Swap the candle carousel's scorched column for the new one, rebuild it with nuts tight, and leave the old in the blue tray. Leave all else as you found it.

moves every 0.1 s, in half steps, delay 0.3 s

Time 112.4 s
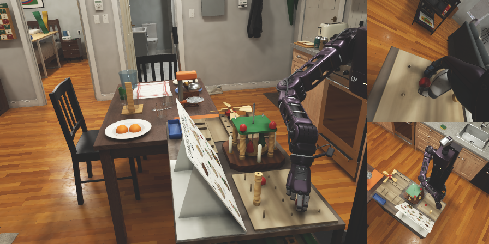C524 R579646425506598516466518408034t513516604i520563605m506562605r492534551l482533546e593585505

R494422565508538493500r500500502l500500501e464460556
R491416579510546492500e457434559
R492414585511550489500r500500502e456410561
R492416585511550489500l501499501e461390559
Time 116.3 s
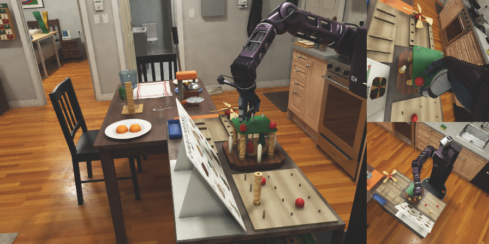C524 R547605491486597478552526581034t513517604i520563605m505562605r492534556l482533550e585524519

R504518498
R504506498
hold
hold
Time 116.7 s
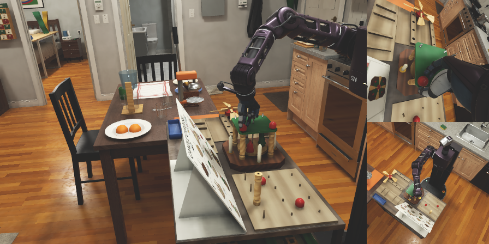C524 R547611491486597478552526581034t513517604i520563605m505562605r492534556l482533550e584528518

Rt500505500i500495500m500496500
hold
Ri500495500m500496500
Rt500504500i500495500m500496500
Rt500504500i500495500m500496500
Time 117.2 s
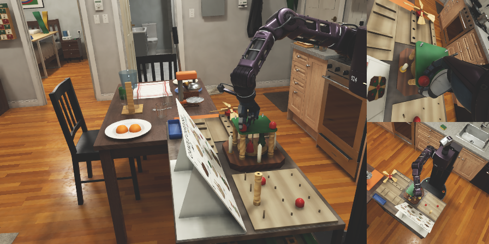C524 R547612491486597478552526581033t513517604i520563605m505562605r492534556l482533550e583528518

Ri500497500m500496500
Rt500499500i500500499m500496500
Rt500501499i500497499m501500500
Rt500509498i499493499m500497499r500500499l500500499
Rt501516495i499491498m500495497r500500497l500500498
Rt501515496m500494498
Rt501515496i499491497m500493497l501500498
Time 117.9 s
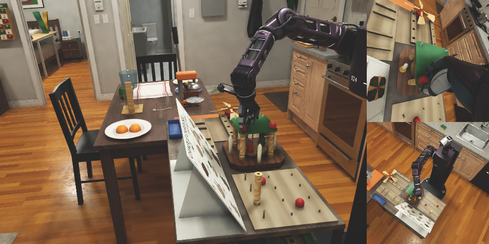C524 R547612491486597478552526581021t513522605i520556605m505555605r492534556l482533550e583528518

R502500499500490500500r500500498l501500498
R500500500500472500500t501516495i498490497r500500498e497502508
R499500498500452500500t501517495m499492497r500500498l500500498e496504521
R499500498500436500500r500500498l500500498
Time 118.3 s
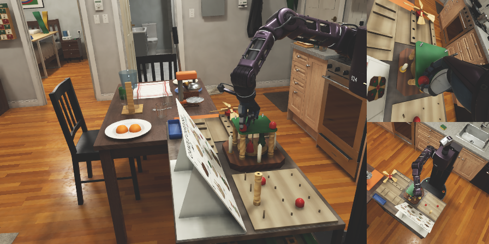C524 R547611491486597478552526582018t513524604i520555605m505555605r492534553l483533548e584528518

R497500499500426500500t502519493i498489496m500491496r500500498
R499500498500420500500t502520493m500491496r500500498l500500498
R498500496500420500500r499501498e498494531
R498500496500424500500l500501499e492504540
